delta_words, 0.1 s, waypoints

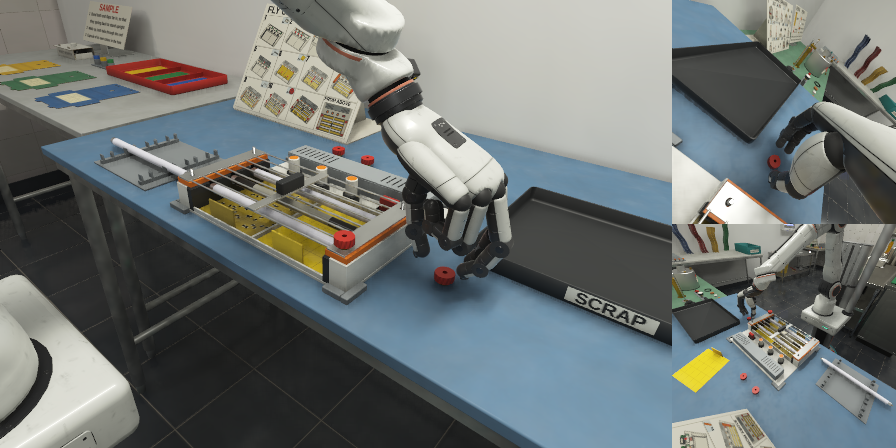R 150 332 497, 0 100 -1, 83 0 -55, 43, tips 21 32 177, 34 97 178, 9 97 178, -14 56 90, -31 57 81. Base. Camera 380, 1 50 86, 100 -1 0

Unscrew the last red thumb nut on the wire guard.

R left 7 up 57 tipnear 1 cw 18 close 3t500502500i500500500m500500500r500501502l501500502 B500500500
